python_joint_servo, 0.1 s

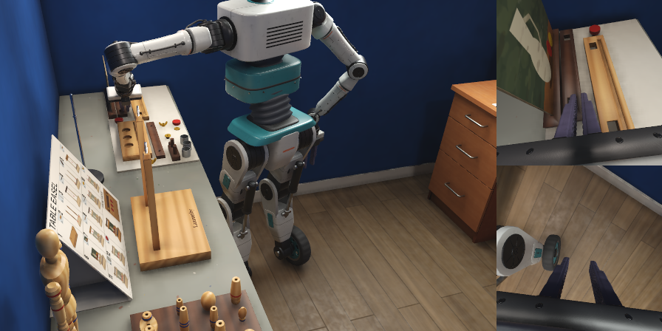R joints -30 41 -36 83 -164 36 -141, 71 -341 486, 0 0 -100, 0 -100 0, 42. L joints 64 88 -101 111 -123 17 -158, 461 395 831, 60 -22 -77, -34 -94 0, 10. Torso joints 393. Base. Camera -1283 1132 1728, 65 -53 -54, -62 -79 3
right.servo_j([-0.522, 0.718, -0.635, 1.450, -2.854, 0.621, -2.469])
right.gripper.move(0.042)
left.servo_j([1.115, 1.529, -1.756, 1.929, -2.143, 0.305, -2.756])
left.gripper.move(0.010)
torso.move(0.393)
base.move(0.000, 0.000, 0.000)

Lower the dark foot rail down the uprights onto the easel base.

left.servo_j([1.111, 1.533, -1.755, 1.939, -2.169, 0.306, -2.731])
left.gripper.move(0.000)
